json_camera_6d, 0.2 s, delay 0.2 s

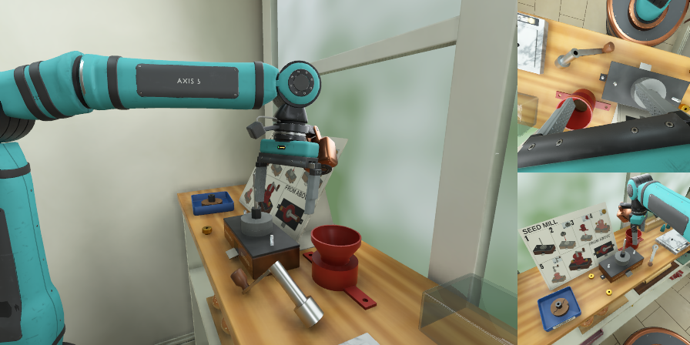R 48 58 539, -9 99 8, -77 -12 63, 110. Camera 334, -3 -98 -22
{"arm": {"position": [0.048, 0.058, 0.539], "rotation": [-0.636, 0.003, -0.772, -0.766, -0.125, 0.630], "gripper": 0.110}}

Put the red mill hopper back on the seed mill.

{"arm": {"position": [0.146, 0.084, 0.520], "rotation": [-0.910, 0.108, -0.401, -0.414, -0.187, 0.891], "gripper": 0.110}}
